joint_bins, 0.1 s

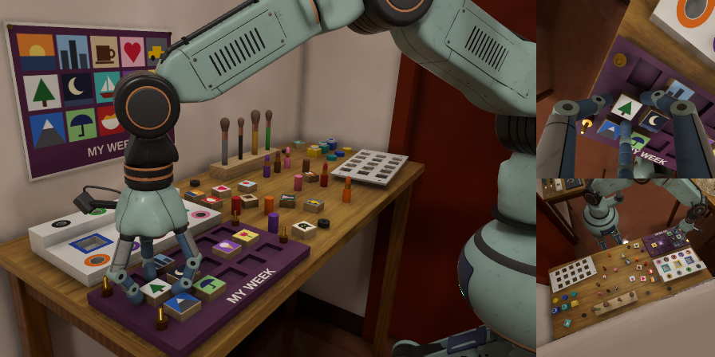R joints -42 48 65 -8 59 146, 450 428 40, 1 1 -100, -18 -98 -1, 47, tips 0 -30 146, 28 16 147, -27 16 146. Torso joints 192. Base. Camera 116 808 370, 38 -86 -33, -91 -42 4

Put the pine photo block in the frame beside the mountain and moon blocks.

128 128 127 128 129 128 87 128 128 128 128 128 128 128 128 128 128 128 128 128
